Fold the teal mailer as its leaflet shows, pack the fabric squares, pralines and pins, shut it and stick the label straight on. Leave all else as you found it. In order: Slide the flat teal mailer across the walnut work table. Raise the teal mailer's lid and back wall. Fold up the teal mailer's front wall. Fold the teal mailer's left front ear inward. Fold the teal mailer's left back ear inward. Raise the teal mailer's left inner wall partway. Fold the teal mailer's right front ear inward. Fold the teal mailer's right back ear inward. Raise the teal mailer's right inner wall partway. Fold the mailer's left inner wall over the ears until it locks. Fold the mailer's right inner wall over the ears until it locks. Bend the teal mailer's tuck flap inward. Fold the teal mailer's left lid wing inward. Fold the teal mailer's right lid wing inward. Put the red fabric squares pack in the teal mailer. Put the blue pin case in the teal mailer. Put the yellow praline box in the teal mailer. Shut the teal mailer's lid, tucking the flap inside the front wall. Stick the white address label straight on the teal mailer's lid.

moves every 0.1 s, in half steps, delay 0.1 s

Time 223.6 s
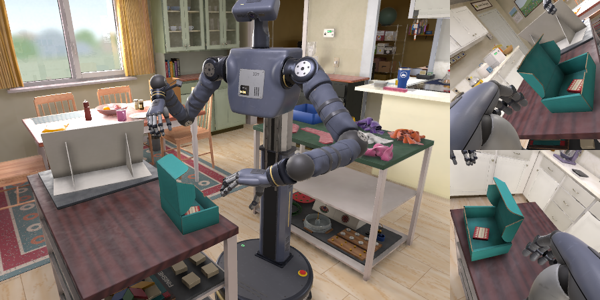C520 R433595579525596492476498403072t515503624i521590626m504590625r487591622l473593608e445603662 L507617465462591518583542463071t515496625i521410626m504410625r488409621l473409608e601589498

R434452571506514491500e471434561
R437454571506514491500e481442551
R435458572506514494500e488446547
R435464575505514497500e495454542
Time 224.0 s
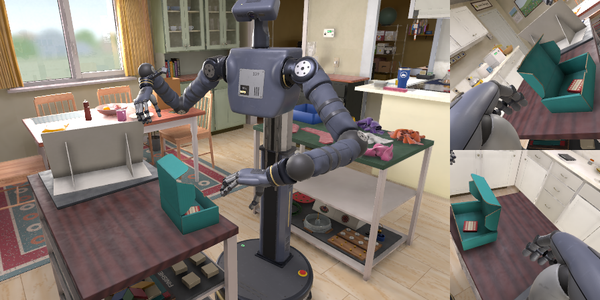C520 R418585595532595493465505406072t515503624i521590626m504590625r487591622l473593608e439589674 L507617465462591518583542463071t515496625i521410626m504410625r488409621l473409608e601589498

R436474577506514498500e500458539
R434488578509514499500e505464535
R432504579510514501500e511470534
R433522576509516503500e514486524
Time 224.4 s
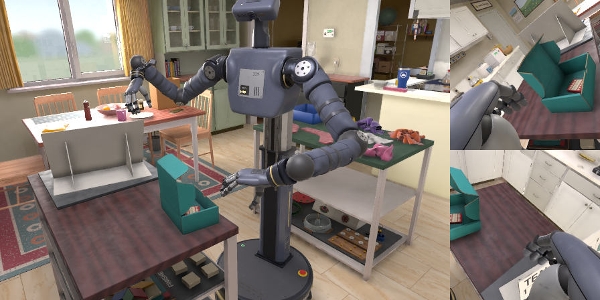C520 R404579612533594494455510411072t515503624i521590626m504590625r487591622l473593608e439580683 L507617465462591518583542463071t515496625i521410626m504410625r488409621l473409608e601589498

R435540572508514504500e516502513
R439554567508514504500e517510508
R441560563508514504500
R444566559509512506500
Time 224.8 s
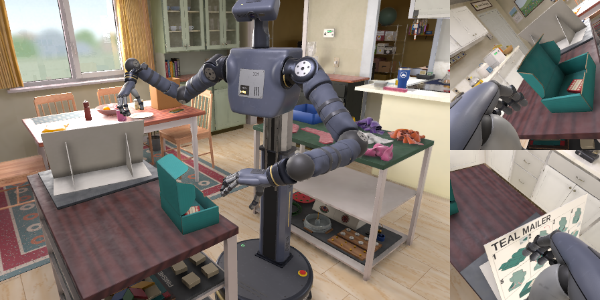C520 R389587628531595495445513417072t515503624i521590626m504590625r487591622l473593608e443579687 L507617465462591518583542463071t515496625i521410626m504410625r488409621l473409608e601589498

R445568558508512509500
R447570557507514510500
R447568557507514510500
R446566560506512513500
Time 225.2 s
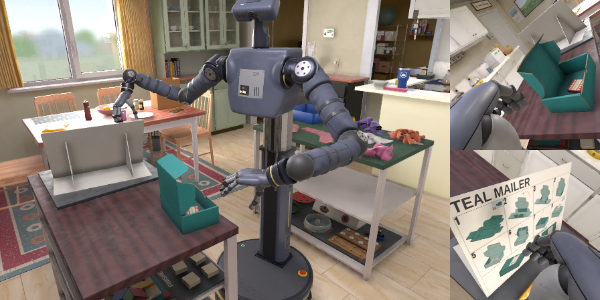C520 R377601641525597497437515424072t515503624i521590626m504590625r487591622l473593608e446582687 L507617465462591518583542463071t515496625i521410626m504410625r488409621l473409608e601589498

R445566561506514516500
R445564561506514516500
R445564561504514517500
R446564560504514517500
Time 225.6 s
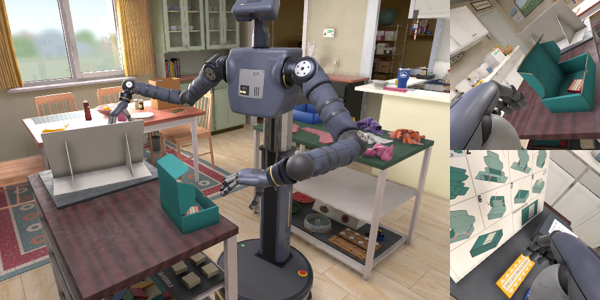C520 R364616655516599499428511431072t515503624i521590626m504590625r487591622l473593608e447584686 L507617465462591518583542463071t515496625i521410626m504410625r488409621l473409608e601589498

R446564560502514518500
R445564561502514518500
R454554550501512516500
R475528524
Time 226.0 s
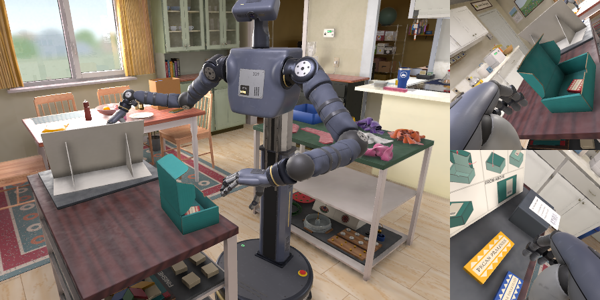C520 R352630669504600500420503439072t515503624i521590626m504590625r487591622l473593608e445587683 L507617465462591518583542463071t515496625i521410626m504410625r488409621l473409608e601589498

R493506504501502504500
R499498498501502502500
R502498499
hold
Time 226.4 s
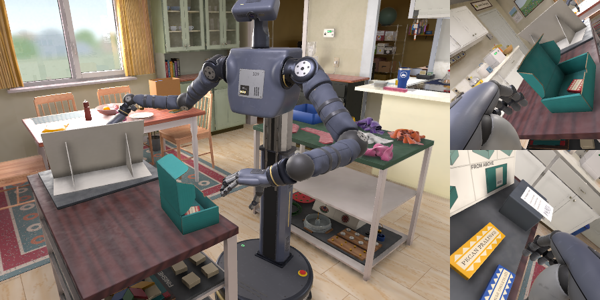C520 R348634672500600500419500442072t515503624i521590626m504590625r487591622l473593608e445587682 L507617465462591518583542463071t515496625i521410626m504410625r488409621l473409608e601589498

R500512500t500493500i500508500m500507500r500507500l500506497
R501540502t500490500i500510500m500510500r500510500l499508496
R504562502
R504570502
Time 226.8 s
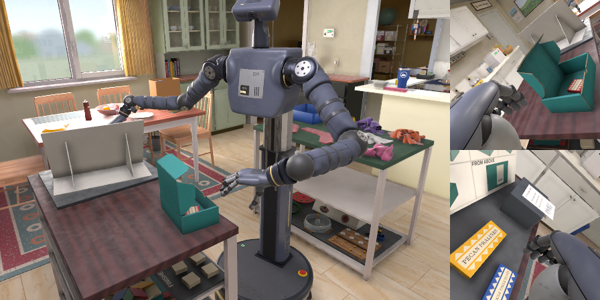C520 R348638672500600500418500442084t515497625i521597626m504596625r487597622l473595607e445588681 L507617465462591518583542463071t515496625i521410626m504410625r488409621l473409608e601589498

R501564502i500501500
R500546500
R500530500
R500524500
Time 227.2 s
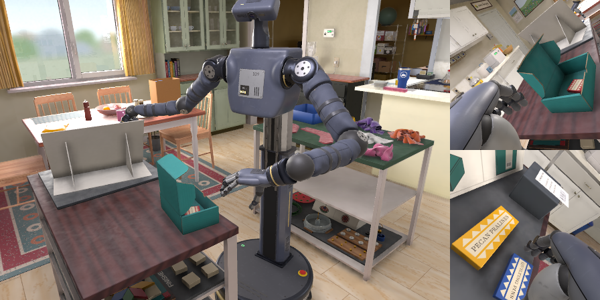C520 R349651673500600500418500442093t515493624i521601626m504600625r487601622l473597606e443591676 L507617465462591518583542463071t515496625i521410626m504410625r488409621l473409608e601589498

R502520499
hold
hold
hold
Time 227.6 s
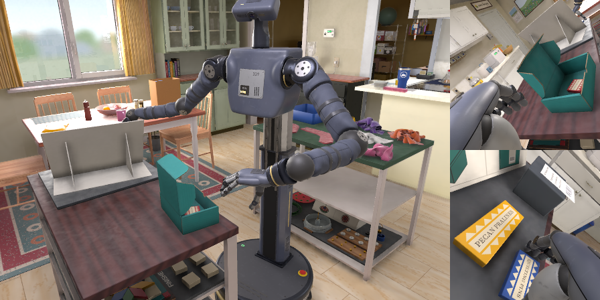C520 R349655672500600500418500442093t515493624i521601626m504600625r487601622l473597606e443592675 L507617465462591518583542463071t515496625i521410626m504410625r488409621l473409608e601589498

hold
hold
R499500503
hold
Rm500501501
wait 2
R500500500t500506500i500494500m500494500r500495500l500493503
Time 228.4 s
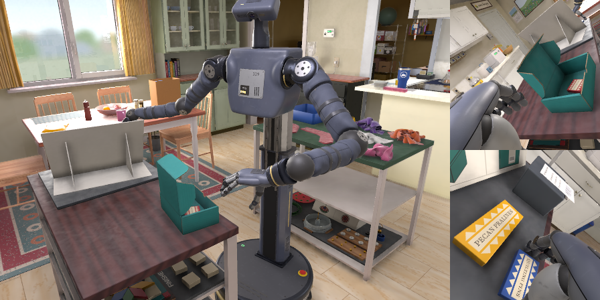C520 R349655673500600500418500442093t515493624i521601626m504600626r487601622l472597606e443592675 L507617465462591518583542463071t515496625i521410626m504410625r488409621l473409608e601589498

Rt500512500i500489500m500490500r500489500l500488503
Ri500490500m500490500
Rt500510500i500491500m500489500r500489500l500496501
Rt500499500i500501500m500493500r500496500
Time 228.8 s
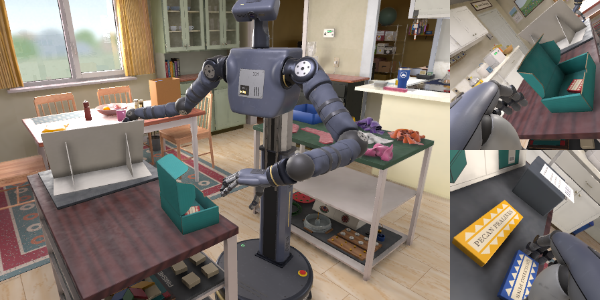C520 R349655673500600500418500442074t515503625i521591626m504592626r487591622l473586609e443592675 L507617465462591518583542463071t515496625i521410626m504410625r488409621l473409608e601589498

Rt500504500i500499500m500502499r500501500l500504500
Rt500512500i500497500m500503499r500500499
Rt500517500i500494500m500501500
Rt500514500m500498500
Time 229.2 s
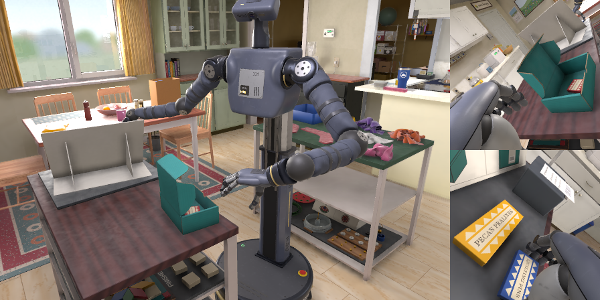C520 R349655673500600500418500442072t515505624i521591626m504592625r487590622l472590609e443592675 L507617465462591518583542463071t515496625i521410626m504410625r488409621l473409608e601589498

Rt500514500i500490500m500494500r501497500l500497500
hold
Rr501496501
Ri500491500m500496500
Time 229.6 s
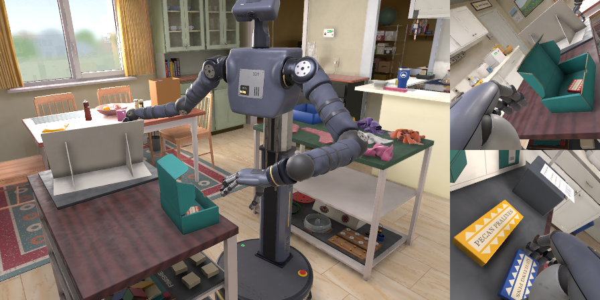C520 R349655673500600500418500442070t515505625i521590625m504591625r487590621l473587609e443592675 L507617465462591518583542463071t515496625i521410626m504410625r488409621l473409608e601589498

hold
hold
R500482500r500498500
R500462500
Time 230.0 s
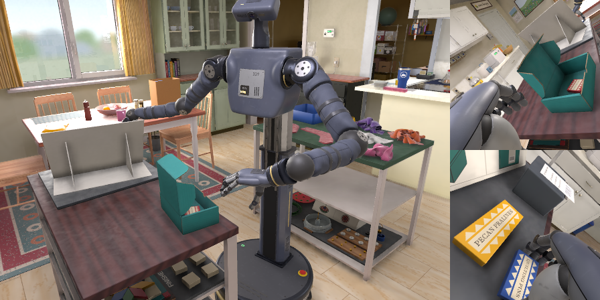C520 R349655673500600500418500442070t515505625i521590625m504591625r487590622l473587609e443592675 L507617465462591518583542463071t515496625i521410626m504410625r488409621l473409608e601589498

R500444500
R505432497499498498500e512482528
R524426474499494491500e517482532
R543426452500490486500e520486530
